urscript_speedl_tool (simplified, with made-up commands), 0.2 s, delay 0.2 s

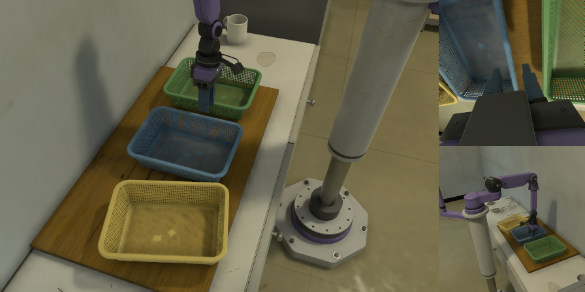R -42 702 786, -7 97 -22, 31 23 92, 36. Camera 833, -1 75 67, 100 1 0

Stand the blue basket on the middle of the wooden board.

speedl(in_tool([0.010, 0.001, 0.099, 0.00, 0.00, 0.00]), a=5)
rq_move(156)
